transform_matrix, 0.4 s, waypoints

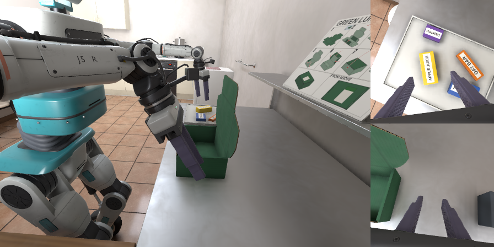R 504 -255 139, 50 1 -86, 2 -100 0, 44. L 548 501 114, 19 10 -98, 51 -86 0, 86. Camera 479 -612 398, -2 92 -39, 100 5 5
right matrix: 0.864 0.024 0.503 0.504 0.023 -1.000 0.008 -0.255 0.503 0.004 -0.864 0.139; gripper: 0.044
left matrix: 0.840 0.510 0.186 0.548 0.499 -0.860 0.104 0.501 0.213 0.005 -0.977 0.114; gripper: 0.086

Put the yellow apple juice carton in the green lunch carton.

right matrix: 0.864 0.024 0.503 0.504 0.023 -1.000 0.009 -0.255 0.503 0.004 -0.864 0.139
left matrix: 0.835 0.520 0.180 0.548 0.509 -0.854 0.110 0.512 0.211 0.000 -0.977 0.114
